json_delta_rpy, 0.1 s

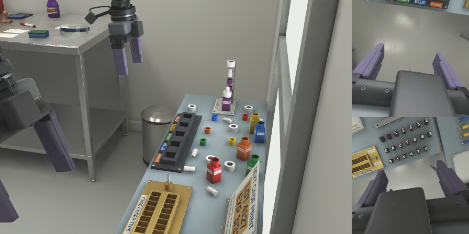R 379 -274 300, 34 0 -94, 0 -100 0, 94. L 194 302 245, 9 1 -100, 10 -100 0, 94. Base. Camera 677 -549 586, -33 82 -46, 92 38 1

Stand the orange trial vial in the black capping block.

{"base": {"forward": 8.3, "left": 20.7, "turn_left": -1.9}}
